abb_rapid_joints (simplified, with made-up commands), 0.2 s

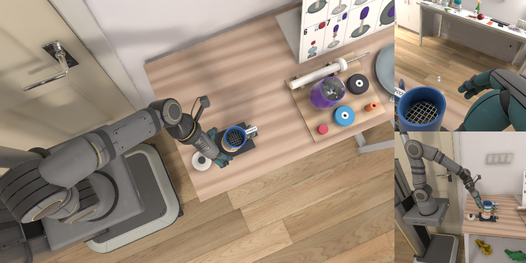R joints -7 0 10 128 120 -53 -26, 457 -18 933, 51 1 -86, 3 -100 0, 75, tips 13 -5 104, 18 83 106, 3 83 105. Torso joints 467. Base. Camera 349 -93 1819, 7 15 -99, 92 -39 0
MoveAbsJ [-6.7,-0.3,9.7,128.0,119.9,-52.6,-25.8], v10, fine, tool0;
g_MoveTo 75.1;
Set_thumb [13.1,-4.7,104.5];
Set_index [18.0,83.0,105.5];
Set_middle [3.2,83.1,105.3];
Set_torso [467.3];
Set_base [0.0,0.0,0.0];

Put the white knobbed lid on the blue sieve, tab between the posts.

MoveAbsJ [-8.0,0.2,11.1,130.3,124.5,-59.7,-19.0], v150, fine, tool0;
g_MoveTo 74.8;
Set_thumb [13.2,-5.3,104.4];
Set_index [17.9,82.4,105.4];
Set_middle [3.3,82.6,105.2];
Set_base [0.1,0.1,0.0];
